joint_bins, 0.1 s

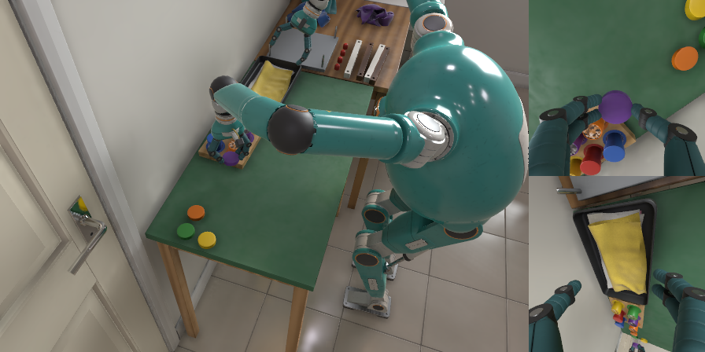R joints 110 98 -85 118 97 -49 -131, 533 -271 137, 40 32 -86, -92 14 -38, 100, tips 0 -59 146, 12 58 147, -12 57 147. L joints 134 69 -115 95 -67 69 89, 543 237 103, -1 0 -100, 71 70 -1, 38, tips 0 28 145, 12 -28 146, -12 -28 146. Torso joints 389. Base. Camera 181 1010 1009, 21 -62 -76, -94 -33 1

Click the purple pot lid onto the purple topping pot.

128 128 128 128 128 128 128 202 128 128 128 128 128 128 128 128 128 128 120 130 126 129 128 134 48 128 128 128 128 128 128 128 128 128 128 128 128 128
